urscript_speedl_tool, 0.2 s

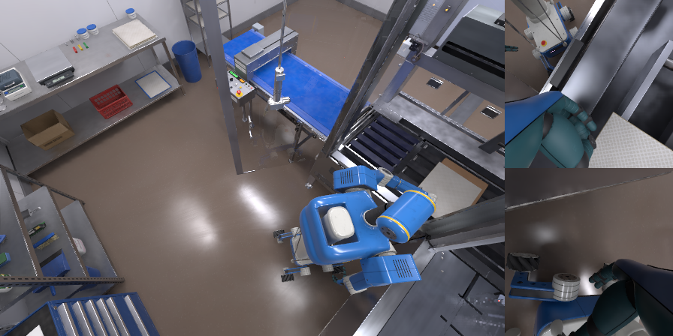R 636 1908 43, 10 68 73, -54 65 -53, 96, tips 15 -12 123, 21 106 124, 4 106 125. L 1133 1515 486, 67 67 34, 59 -75 30, 7, tips 21 -44 81, 21 -66 125, 4 -66 126. Base. Camera 2336, -3 89 46, 100 3 0

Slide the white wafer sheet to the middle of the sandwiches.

speedl(in_tool([0.000, 0.000, 0.000, 0.00, 0.00, 0.00]), a=5) # right
rq_move(0) # right
set_thumb([0.000, 0.000, 0.000]) # right
set_index([0.000, 0.000, 0.000]) # right
set_middle([0.000, 0.000, 0.000]) # right
speedl(in_tool([-0.004, 0.001, -0.046, -0.21, 0.00, 0.00]), a=5) # left
rq_move(235) # left
set_thumb([0.000, 0.000, 0.000]) # left
set_index([0.000, 0.000, 0.000]) # left
set_middle([0.000, 0.000, 0.000]) # left
set_base([0.000, 0.000, 0.00])
